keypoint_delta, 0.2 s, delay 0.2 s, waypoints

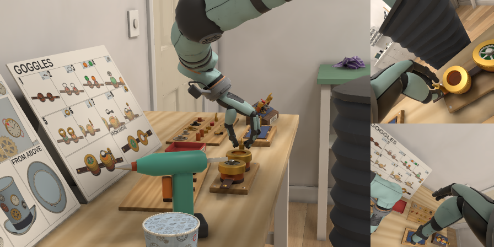R 128 -32 1239, 0 100 0, -81 0 58, 81, tips 13 -10 103, 18 89 104, 3 90 105. L 116 312 1171, -1 100 0, -99 -1 13, 12, tips 14 -27 104, 21 -54 105, 5 -50 104. Camera 374, -1 22 98, 100 3 0

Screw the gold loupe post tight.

R500500500501499500501500500 L497499499498500492507499512t499501500i499500500m500496501
